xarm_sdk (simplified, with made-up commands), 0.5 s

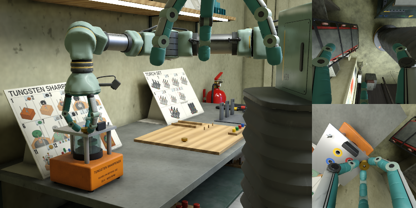R 626 -116 179, 0 0 -100, 29 96 0, 25, tips 0 -22 146, 22 6 146, -16 7 145. L 345 359 387, 0 0 -100, 0 -100 0, 142, tips 0 82 147, 71 -41 147, -71 -41 147. Base. Camera 411 849 397, 2 -99 -16, -100 -2 0
right.set_servo_cartesian([626.0, -116.4, 179.0, 179.9, 0.0, 163.0])
right.set_gripper_position(151)
right.move_thumb(0.0, -21.6, 146.0)
right.move_index(22.1, 6.3, 146.1)
right.move_middle(-16.0, 6.5, 144.9)
left.set_servo_cartesian([345.4, 359.0, 386.5, 179.9, 0.1, 0.0])
left.set_gripper_position(850)
left.move_thumb(0.0, 82.0, 146.6)
left.move_index(71.1, -41.0, 146.5)
left.move_middle(-71.1, -41.0, 146.5)
base.move(0.0, 0.0, 0.0)

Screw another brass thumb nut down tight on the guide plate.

right.set_servo_cartesian([622.3, -114.9, 189.7, 179.9, 0.4, 193.9])
right.set_gripper_position(185)
right.move_thumb(0.0, -23.7, 146.1)
right.move_index(21.0, 11.3, 147.1)
right.move_middle(-20.3, 11.1, 146.1)
left.set_servo_cartesian([345.7, 359.3, 386.4, 179.9, 0.1, 0.0])
